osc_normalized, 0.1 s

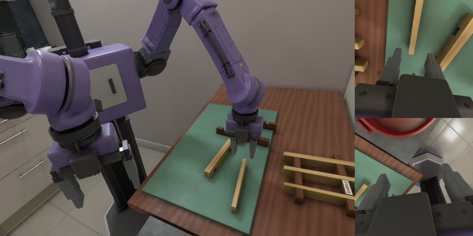R 536 -55 236, 0 1 -100, -21 -98 0, 94. L 491 333 84, 0 1 -100, -82 -57 0, 43. Base. Camera 835 -24 520, -78 35 -52, 48 87 -14

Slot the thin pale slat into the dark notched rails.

[0.000, 0.000, 0.000, 0.000, 0.000, 0.000, -1.00, 0.025, -0.026, -0.003, 0.000, 0.000, 0.000, 0.08, 0.000, 0.000, 0.000]
